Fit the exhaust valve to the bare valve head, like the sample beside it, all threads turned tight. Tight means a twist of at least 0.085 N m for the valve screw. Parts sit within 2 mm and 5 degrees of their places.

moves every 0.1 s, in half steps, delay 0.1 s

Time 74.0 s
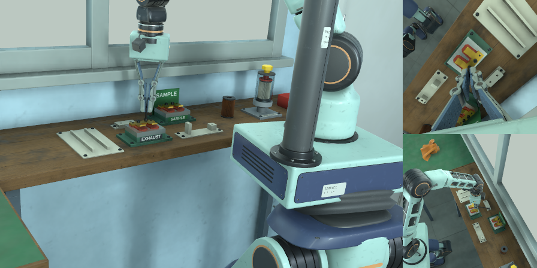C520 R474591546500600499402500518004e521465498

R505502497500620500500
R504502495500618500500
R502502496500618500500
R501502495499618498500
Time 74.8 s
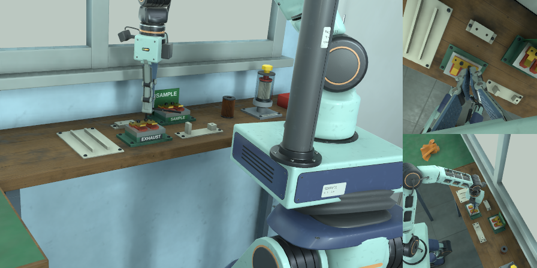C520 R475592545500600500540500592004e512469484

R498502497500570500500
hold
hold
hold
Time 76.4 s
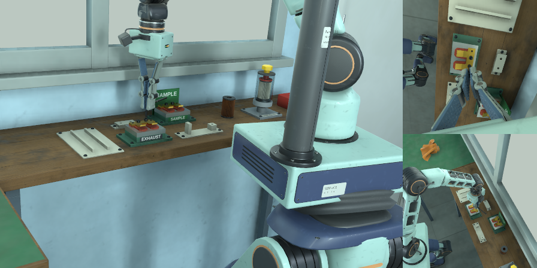C520 R474590546500600500404500528004e521465496

R496500500502382499500
R495500499499382498500
R495500499499380498500
R496500498500382500500
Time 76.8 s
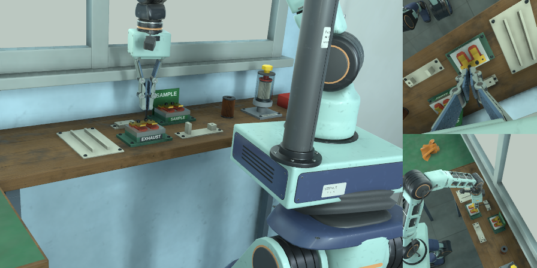C520 R473590546500600500418500443004e525464501

R498500497500382500500
R498500497500380500500
R498500497500380500500
R500500496500380500500
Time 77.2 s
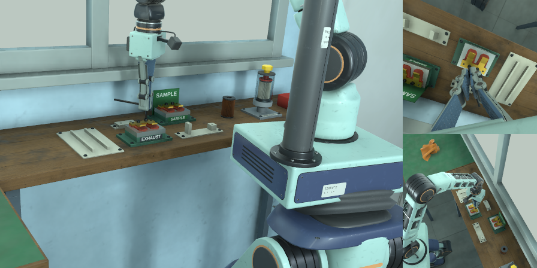C520 R472590545500600500494500400004e529464507

R501500495502382499500
R501500495502380499500
R502500496501380497500
R505500497499382498500
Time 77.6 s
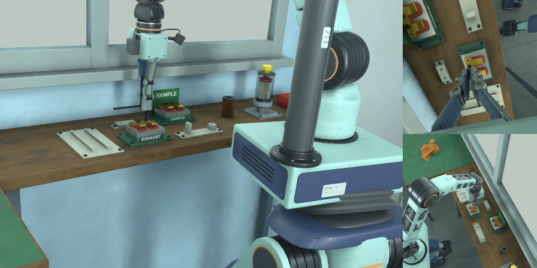C520 R473590544500600500574500433004e532464511

R503500498499382498500
R504500500500382500500e514502520
R504502500500382500500
R504502500499382498500
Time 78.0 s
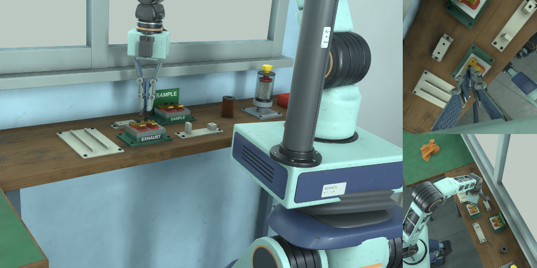C520 R474590543500600500599500515004e536464516

R505500501499380498500
R504498502500388500500
R503500501500430500500
R500500500
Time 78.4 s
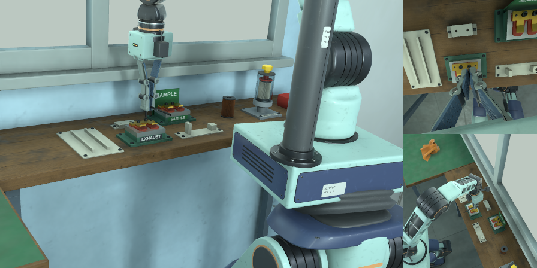C520 R474590543500600500562500578004e540465521

R498500501500496500500
hold
hold
R500502500500500500500
R500506500500498500500
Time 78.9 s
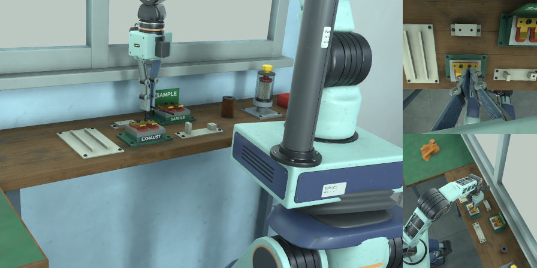C520 R474590544500600500561500579004e540465522

R500508500
R500510500500508500500
R499506498501550502500
R498502497501594502500
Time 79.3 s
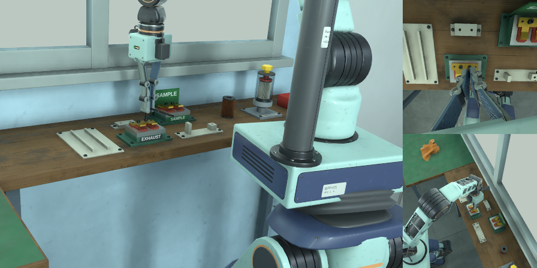C520 R474591544500600500566500575004e539465521

R496502498500614500500
R495502499500618500500
R496502500500620500500
R496502500501620502500
